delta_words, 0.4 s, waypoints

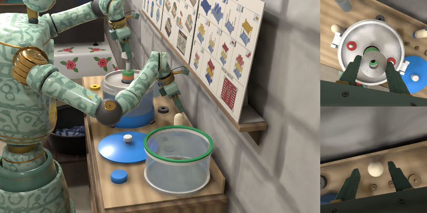R 88 709 1471, 41 90 11, 23 1 -97, 56. L -126 547 1626, 23 97 10, 39 1 -92, 48. Base. Camera 848, 1 44 90, 100 -2 0

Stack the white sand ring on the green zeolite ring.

R down 1 L right 2 down 16 tipaway 0 close 10 B500500500
